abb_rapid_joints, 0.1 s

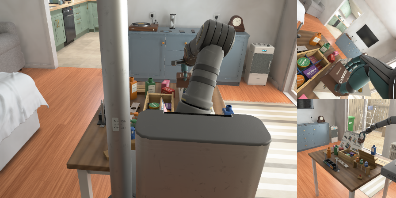R joints 39 24 41 99 -31 14 14, 611 -20 277, 23 -1 -97, 97 8 23, 47, tips 13 7 105, 18 67 105, 3 66 105. Torso joints 576. Base. Camera -500 57 692, 89 8 -44, 9 -100 1
MoveAbsJ [39.1,24.0,40.6,99.0,-30.7,13.5,13.7], vmax, fine, tool0;
g_MoveTo 46.7;
Set_thumb [13.2,7.2,104.5];
Set_index [17.6,66.7,105.3];
Set_middle [3.3,66.5,105.4];
Set_torso [576.4];
Set_base [0.0,0.0,0.0];

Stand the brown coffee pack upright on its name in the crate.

MoveAbsJ [15.4,24.5,26.6,92.5,-36.6,21.9,31.0], vmax, fine, tool0;
g_MoveTo 31.6;
Set_thumb [13.1,15.4,104.3];
Set_index [17.5,61.9,104.7];
Set_middle [3.3,63.3,104.6];
